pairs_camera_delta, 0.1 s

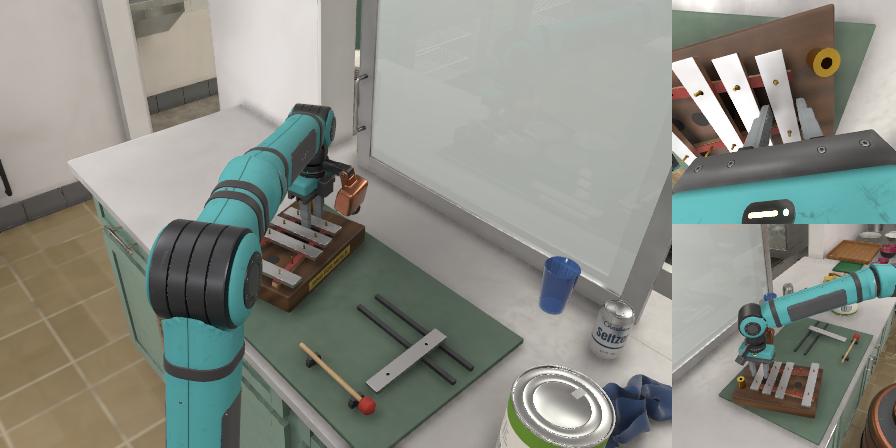R -52 -14 1342, -2 80 60, 55 -49 67, 35. Camera 865, 1 -81 -59

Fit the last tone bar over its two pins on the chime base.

position x=+0 y=-3 z=-1 rotation rx=+0.1 ry=+0.0 rz=+0.0 grip=+8
